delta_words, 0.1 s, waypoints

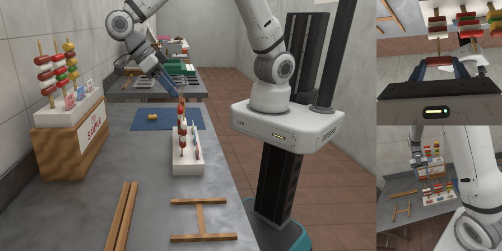R -39 191 710, 63 77 4, -6 0 100, 59. Base. Camera 451, 1 39 92, 100 -1 0

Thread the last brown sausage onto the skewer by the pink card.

R right 27 down 1 away 2 tipright 1 close 6 B501500500
